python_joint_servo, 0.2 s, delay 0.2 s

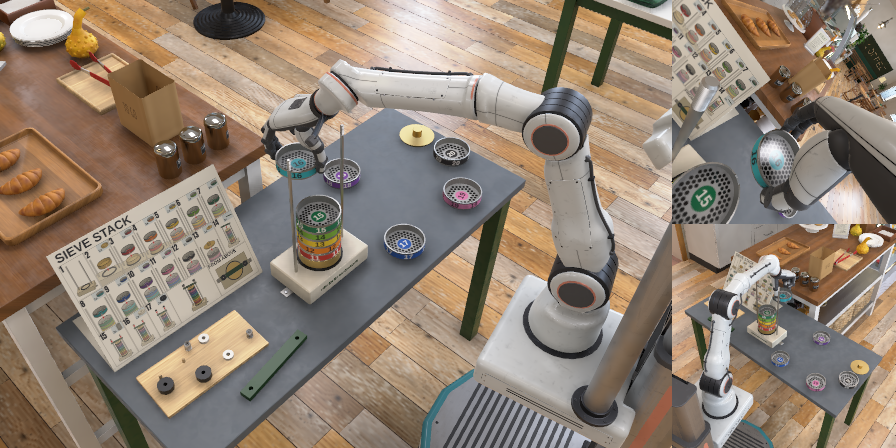R joints -6 15 87 -27 48 -5, 732 37 282, 1 -17 -99, 100 4 0, 98, tips 21 7 176, 33 126 178, 9 126 177, -14 60 80, -31 60 72. Torso joints 428. Base. Camera 7 1006 1303, 38 -59 -72, -84 -54 0
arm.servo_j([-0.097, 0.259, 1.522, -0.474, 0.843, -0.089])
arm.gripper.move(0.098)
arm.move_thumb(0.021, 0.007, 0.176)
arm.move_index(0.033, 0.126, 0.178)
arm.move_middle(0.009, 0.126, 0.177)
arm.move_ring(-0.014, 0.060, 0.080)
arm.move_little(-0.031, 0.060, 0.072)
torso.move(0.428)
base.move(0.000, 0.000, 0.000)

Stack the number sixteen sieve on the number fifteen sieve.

arm.servo_j([-0.249, 0.148, 1.712, -0.758, 0.901, 0.366])
arm.gripper.move(0.083)
arm.move_thumb(0.022, 0.023, 0.176)
arm.move_index(0.033, 0.119, 0.178)
arm.move_middle(0.009, 0.117, 0.177)
